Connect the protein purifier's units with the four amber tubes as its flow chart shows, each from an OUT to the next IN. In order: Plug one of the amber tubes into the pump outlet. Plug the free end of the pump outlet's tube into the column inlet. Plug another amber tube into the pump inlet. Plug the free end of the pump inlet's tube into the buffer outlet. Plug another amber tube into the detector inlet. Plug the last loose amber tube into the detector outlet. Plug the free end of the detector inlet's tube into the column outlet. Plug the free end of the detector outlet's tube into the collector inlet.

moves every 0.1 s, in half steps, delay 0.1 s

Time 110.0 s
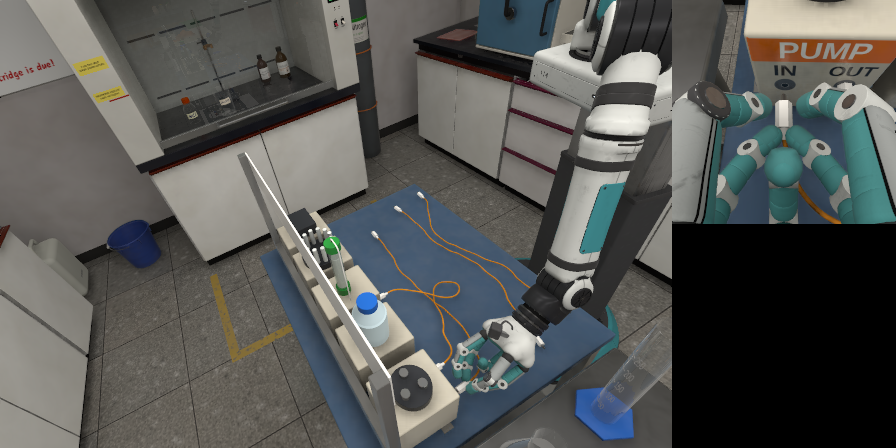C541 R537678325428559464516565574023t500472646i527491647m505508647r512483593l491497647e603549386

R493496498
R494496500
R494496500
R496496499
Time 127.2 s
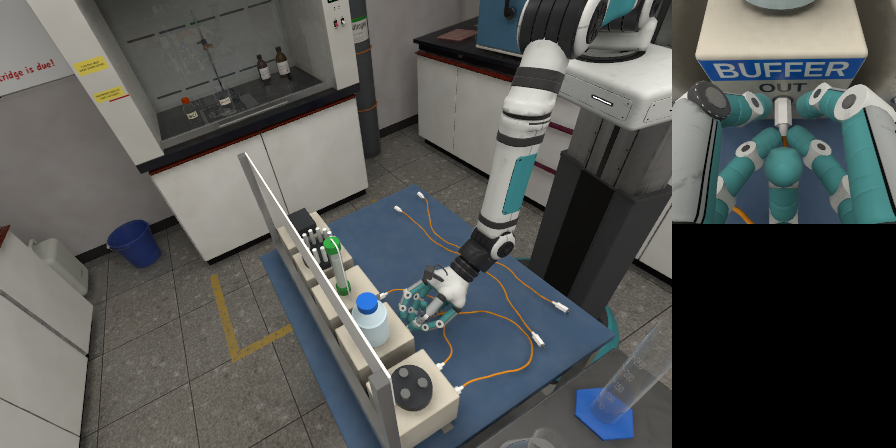C541 R517676361426558466518566573024t500472646i527491647m505509648r512483593l489499646e584541403

R530460577502524493500m502501500
R522474590502530493500m502502500l499498500
R517486595502532493500m502502500
R511494597501534496500m501501500
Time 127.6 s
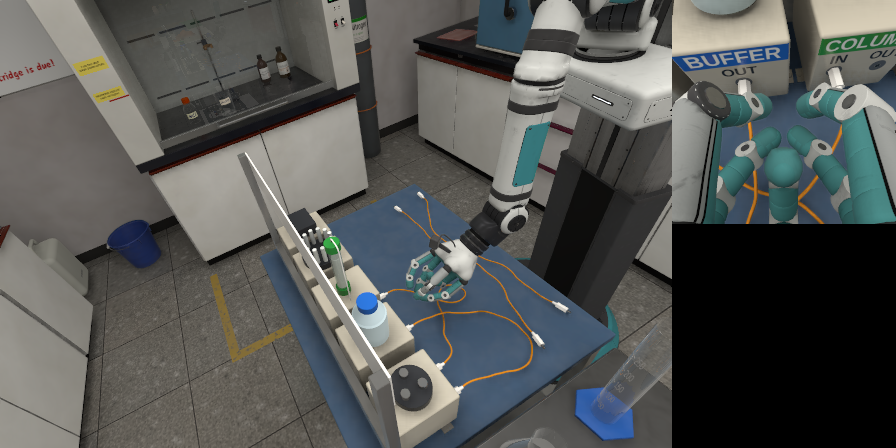C541 R523667376425562478532564570024t500472646i527491647m506509648r512483593l489498646e586529405

R509498598501534497500m500500499
R508502599503534497500m500499499
R508502599503536497500
R508502599502536499500
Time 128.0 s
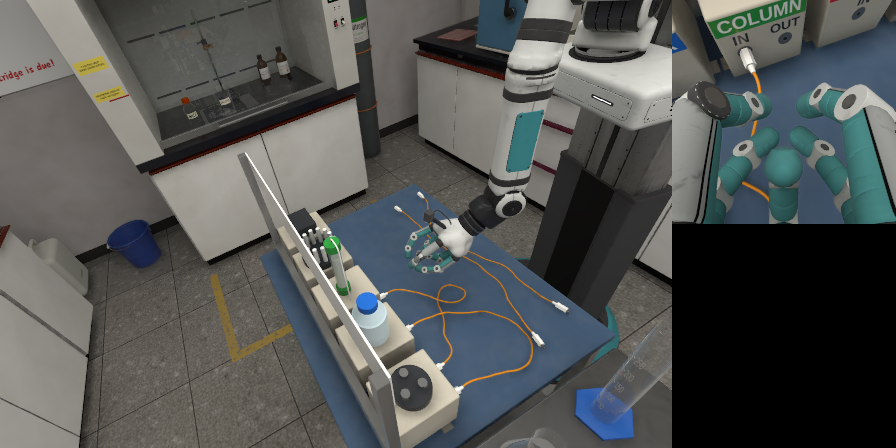C541 R525667397424565497550562560025t500472646i527491647m507510647r512483593l488497646e583526409

R509502596502536499500
R508502594502538499500
R508500592503536501500
R507502590503536503500
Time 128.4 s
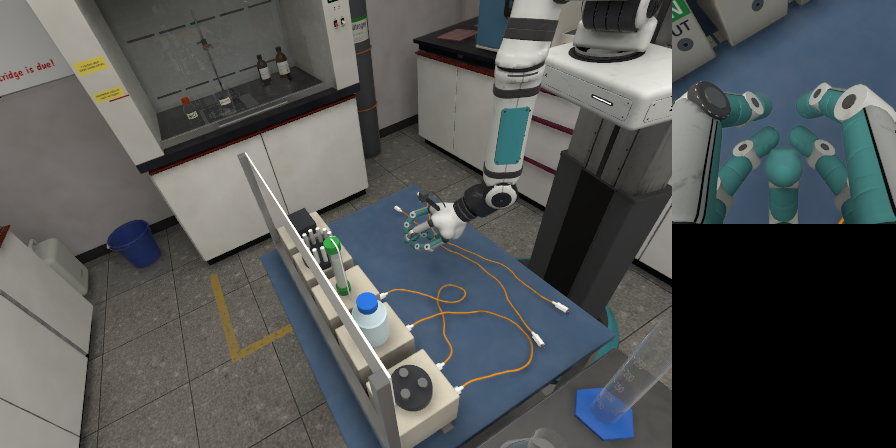C541 R526668419427565518565561545025t500472646i527491647m507510647r512483593l488497646e580526413

R506502589503536503500
R508502586501536502500
R508502586501536504500
R507504584501536504500
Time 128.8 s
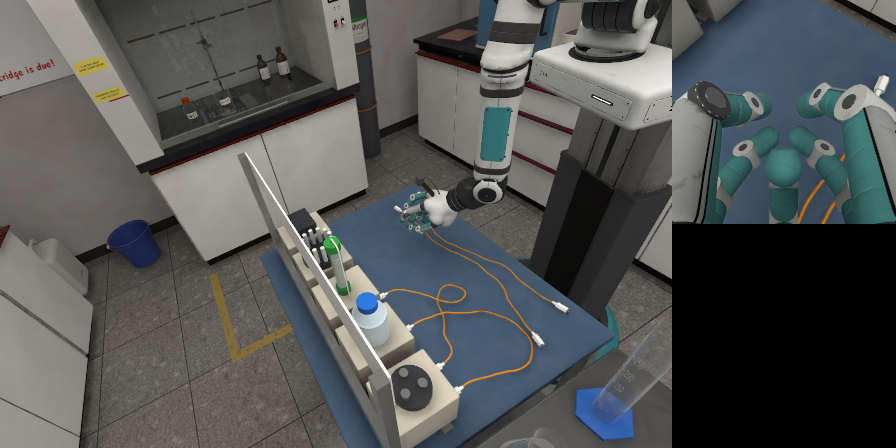C541 R527669438433564538574561527025t500472646i527491647m507510647r512483593l488497646e576527419

R506506580501536504500
R504514577502536506500
R504522575502534506500
R504536562501528504500
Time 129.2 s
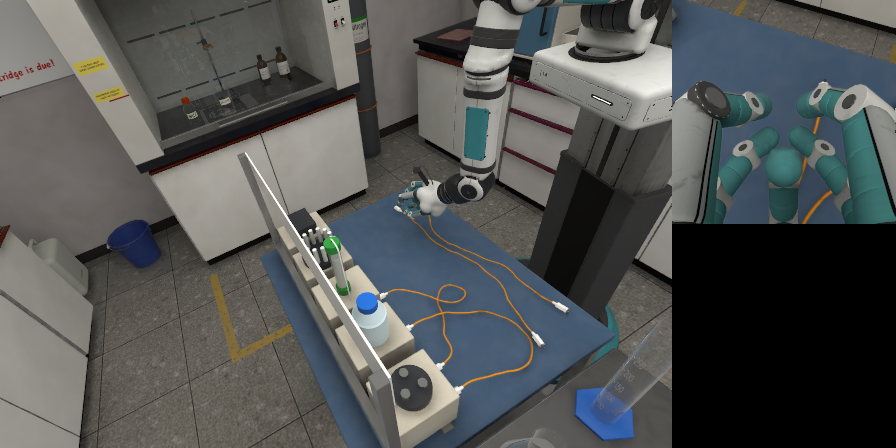C541 R528671456444562555577564507025t500472646i527491647m507510647r512483593l488497646e571531425

R503546547501522502500
R503546528502512499500
R502538512
R503520503
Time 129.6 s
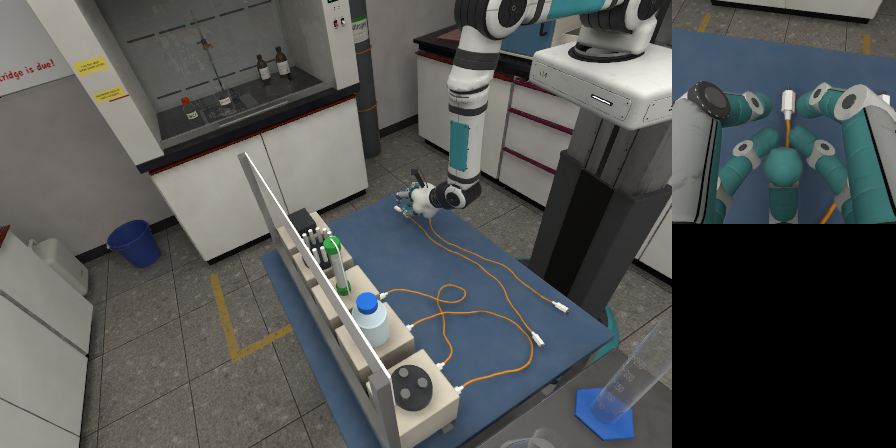C541 R529680467453560564576565495025t500472646i527491647m507510647r512483593l488497646e566540429

R503506501
hold
hold
R489504518500506500500
